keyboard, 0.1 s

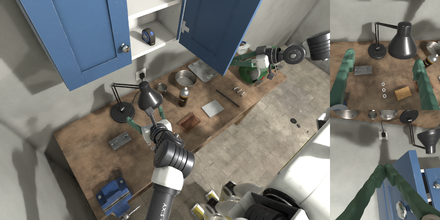R 366 614 673, -70 60 39, -49 0 -87, 0. L -24 691 403, -33 56 75, 91 0 40, 124. Camera 1176, 7 84 53, 100 -8 0

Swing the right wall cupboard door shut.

R> a7 s5
